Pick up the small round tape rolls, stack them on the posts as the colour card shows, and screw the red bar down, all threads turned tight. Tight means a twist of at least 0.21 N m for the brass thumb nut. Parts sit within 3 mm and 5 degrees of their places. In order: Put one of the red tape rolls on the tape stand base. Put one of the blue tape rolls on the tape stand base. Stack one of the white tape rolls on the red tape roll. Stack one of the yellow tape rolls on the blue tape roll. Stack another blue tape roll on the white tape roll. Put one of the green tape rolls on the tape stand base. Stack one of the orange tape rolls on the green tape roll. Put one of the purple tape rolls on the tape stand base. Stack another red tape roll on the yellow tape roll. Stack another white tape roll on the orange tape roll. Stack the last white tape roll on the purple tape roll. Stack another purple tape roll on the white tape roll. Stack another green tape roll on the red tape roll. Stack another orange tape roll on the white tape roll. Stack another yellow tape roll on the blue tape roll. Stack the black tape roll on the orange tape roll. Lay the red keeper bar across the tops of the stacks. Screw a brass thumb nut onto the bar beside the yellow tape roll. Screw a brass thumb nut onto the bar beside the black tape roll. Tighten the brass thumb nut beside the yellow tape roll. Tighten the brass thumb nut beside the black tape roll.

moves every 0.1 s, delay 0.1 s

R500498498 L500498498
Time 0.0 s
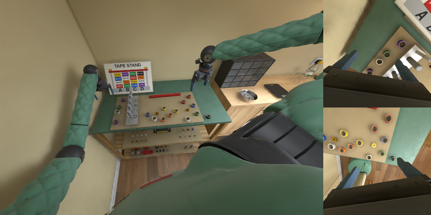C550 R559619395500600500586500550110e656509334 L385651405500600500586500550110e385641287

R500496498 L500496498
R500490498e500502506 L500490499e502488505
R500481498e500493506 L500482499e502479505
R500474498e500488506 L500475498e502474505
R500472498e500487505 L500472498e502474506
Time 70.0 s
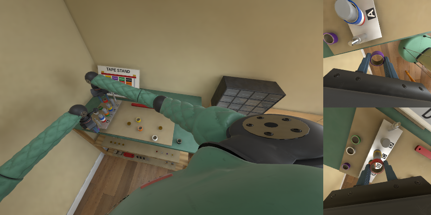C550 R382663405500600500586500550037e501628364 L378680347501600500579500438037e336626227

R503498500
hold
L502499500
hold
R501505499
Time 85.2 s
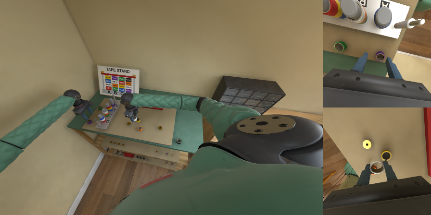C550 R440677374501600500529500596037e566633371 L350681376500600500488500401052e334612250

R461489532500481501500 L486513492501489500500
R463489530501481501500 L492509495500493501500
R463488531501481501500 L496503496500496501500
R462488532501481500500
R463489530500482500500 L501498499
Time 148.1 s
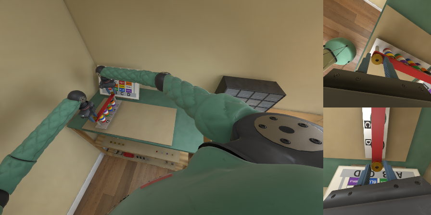C550 R386668432500600500404500471037e504596383 L375668362501600500474501597037e344633241

R501498499500452500500 L502499499500453501500
R501498499500470500500 L501498500501470500500
hold
L501498499500499501500
R502498499500500500500
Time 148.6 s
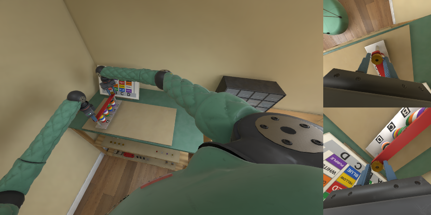C550 R386668432500600500434500425037e503595383 L375668362501600500427500568037e349638241

hold
L501499500500500500500
hold
R501498499500500500481 L501498499500500500480
L502498499
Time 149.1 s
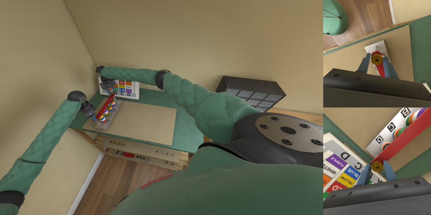C550 R386668432500600500434500425037e503595383 L375668362500600500427500568037e349638241

hold
hold
R502498500500512501500 L502499500500511500500
R502498500500532501500 L501499500500532500500
R502499499500547500500e486505492 L501499500500547500500e485478507
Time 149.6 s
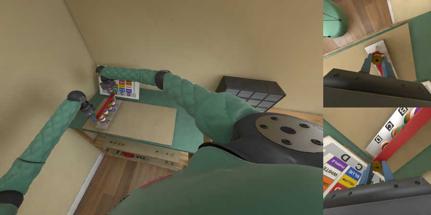C550 R386668432500600500419500441029e504596383 L375668362500600500443500582028e347636241

R502499499500551500500 L501499500500551500500
R502499499500552500500 L501499500500552501500
R502498499500552500500 L502499500500552501500
R502498499500551500500e486505492 L502499500500552500500e489479509
R502498499500552500500 L502499500500553500500
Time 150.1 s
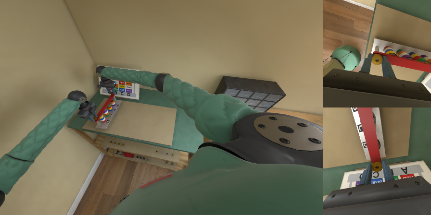C550 R387668432500600500405500531029e504599382 L375668363500600500534500594028e338624242

R502499499500552500500 L502499500500552500500
R502499499500552501500 L502499500500552500500
R501499499500552501500e486505492 L502499500500551500500
R501499499500552500500 L502499500500552501500
R501499499500551500500 L502499499500552500500e494484509
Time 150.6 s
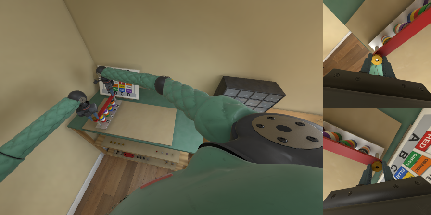C550 R386668432500600500472500596029e503603380 L375668363500600500597500526028e333615243

R501499499500551500500 L502499499500551500500
R501498499500551501500 L502499499500551500500
R501499499500552501500 L502499499500552500500
R501499499500552500500e484504491 L502499499500552501500
R501499499500553500500 L502499499500553500500e496485508
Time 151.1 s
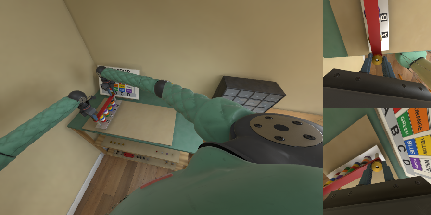C550 R387668432500600500562500578029e502608377 L375668363500600500576500436028e330607245

R501499500500552501500 L501499499500551500500
R501499500500553501500 L501499499500552501500
R501499500500552500500 L501499499500553501500
R501499500500552500500 L501499499500553500500
R501499500501551500500e484503491 L501499499500551500500
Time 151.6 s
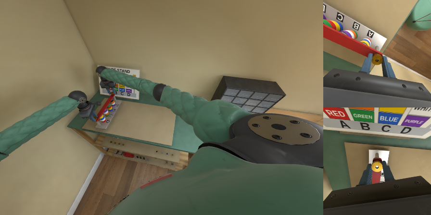C550 R386668432500600500600500495029e500614373 L375668363500600500492500400028e327600246

R501499500501553500500 L501499499500552501500
R501499500500552501500 L501499499500552501500e499488509
R501499500500553501500 L501499499500553500500
R501499500500552500500 L501499499500553500500
R501499500500552500500 L501499500500552500500
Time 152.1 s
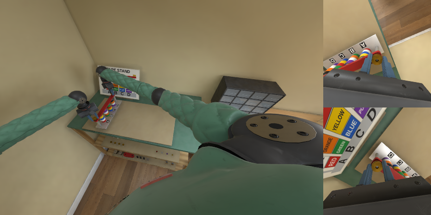C550 R386668432500600500552500415029e497619369 L375668363500600500413500451028e325593248

R501499500501551500500e484501491 L501499500500551500500
R501499500501552500500 L501499500500552500500
R501499500500541501500 L501499500500541500500e501492508
R501499500500520501500 L501499500500520500500
hold
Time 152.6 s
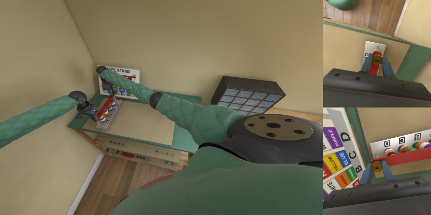C550 R386669432500600500480500402028e495623365 L375669363500600500403500522028e324588250

hold
R501498500501500500510 L502499500500499500510
R501498500501500500509 L502499500500499500509
R501498500500499500500
hold
